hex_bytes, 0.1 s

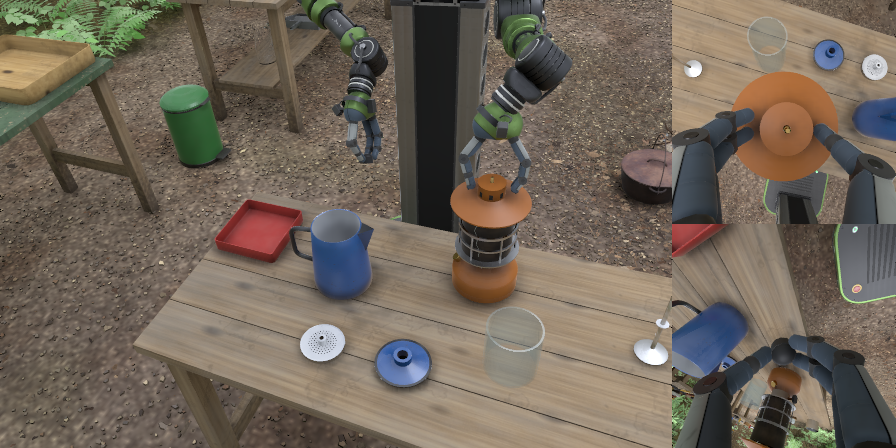R -16 828 1173, 7 91 -42, 59 30 75, 18, tips 0 -20 144, 12 14 146, -12 15 146. L 227 723 894, -9 91 -41, -98 0 22, 65, tips 0 42 145, 12 -40 146, -12 -41 147. Base. Camera 1002, -7 66 74, 99 11 0

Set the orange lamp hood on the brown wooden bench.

800800800800800800FA28008008008008008008008008008008008008008008008FC8007E17FD80080D80080081A7FA800800800
